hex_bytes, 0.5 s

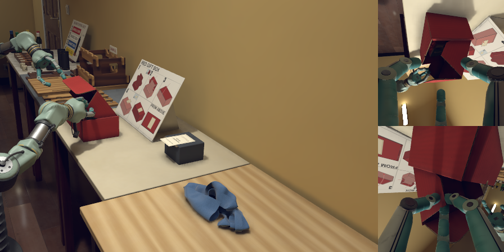R -382 496 1428, 27 22 94, -91 -27 32, 5, tips 0 -10 146, 8 7 148, -4 10 146. L -586 436 1674, 69 62 -38, 33 19 92, 78, tips 0 47 147, 41 -24 147, -41 -24 147. Base. Camera 635, 2 36 93, 100 -5 0

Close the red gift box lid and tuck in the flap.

800800800800800800FA88008008007F68107FD8008008005BD73378B849CCEC1C725800800800800800800800800800800800800
